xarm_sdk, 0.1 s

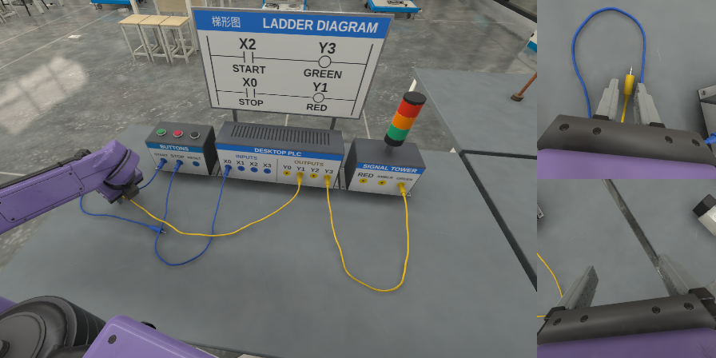R 410 -422 954, 49 -9 -86, -17 -98 0, 94. L 377 548 823, 11 49 -87, 97 -23 0, 26. Base. Head 20 48. Camera 124 26 1353, 63 22 -75, 33 -94 0
right.set_servo_cartesian([409.9, -421.6, 953.9, -179.9, -30.1, -10.1])
right.set_gripper_position(850)
left.set_servo_cartesian([377.3, 547.6, 822.8, 180.0, -30.0, 76.8])
left.set_gripper_position(239)
base.move(0.0, 0.0, 0.0)
head.move(19.5, 48.4)

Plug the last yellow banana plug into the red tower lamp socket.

right.set_servo_cartesian([409.8, -421.5, 953.9, -179.9, -30.1, -10.1])
left.set_servo_cartesian([381.2, 552.8, 817.9, 179.9, -30.0, 76.8])
